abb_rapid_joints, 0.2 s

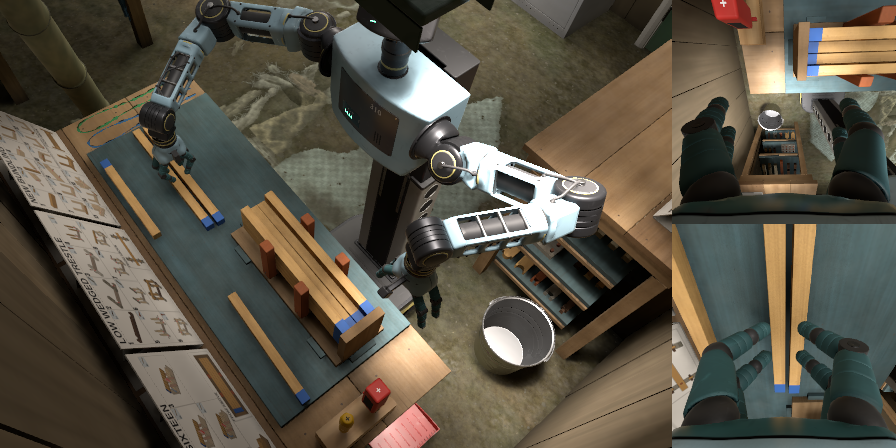R joints 79 64 -98 91 86 -73 -151, 481 -351 109, -1 1 -100, -100 1 1, 27, tips 18 -22 131, 19 22 131, -19 22 131, -19 -22 131. L joints 27 114 -10 123 -62 93 -68, 332 380 373, 0 0 -100, -5 -100 0, 112, tips 19 66 131, 19 -66 131, -19 -66 131, -19 66 131. Torso joints 804. Base. Camera 764 591 1414, -35 -35 -87, -77 64 5
T_ROB_R: MoveAbsJ [79.4,63.7,-97.7,91.4,85.6,-73.0,-150.9], vmax, fine, tool0;
T_ROB_R: g_MoveTo 27.2;
T_ROB_R: Set_thumb [18.1,-21.5,131.0];
T_ROB_R: Set_index [18.6,21.9,130.9];
T_ROB_R: Set_middle [-18.6,21.6,130.9];
T_ROB_R: Set_ring [-18.6,-22.3,131.0];
T_ROB_L: MoveAbsJ [27.4,114.4,-10.4,122.7,-61.7,93.3,-67.5], vmax, fine, tool0;
T_ROB_L: g_MoveTo 111.7;
T_ROB_L: Set_thumb [18.6,66.1,131.1];
T_ROB_L: Set_index [18.6,-66.0,131.1];
T_ROB_L: Set_middle [-18.6,-66.0,131.1];
T_ROB_L: Set_ring [-18.6,66.1,131.0];
Set_torso [804.3];
Set_base [0.0,0.0,0.0];

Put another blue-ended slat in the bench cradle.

T_ROB_R: MoveAbsJ [75.9,62.9,-98.0,83.2,85.6,-68.6,-157.5], vmax, fine, tool0;
T_ROB_R: Set_ring [-18.6,-22.4,131.0];
T_ROB_L: MoveAbsJ [27.5,114.4,-10.4,122.8,-61.7,93.3,-67.6], vmax, fine, tool0;
T_ROB_L: Set_index [18.6,-66.1,131.0];
T_ROB_L: Set_middle [-18.6,-66.1,131.0];
T_ROB_L: Set_ring [-18.6,66.0,131.1];
Set_base [0.0,0.1,0.0];
